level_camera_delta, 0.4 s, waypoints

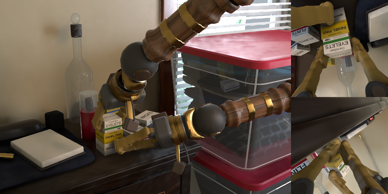R -55 344 703, -95 31 0, -22 -67 -71, 0. L -83 289 730, -35 77 54, -84 1 -55, 44. Camera 368, 0 31 95, 100 0 0

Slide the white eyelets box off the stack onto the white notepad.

R499500500500499500501 L394506496500488500499
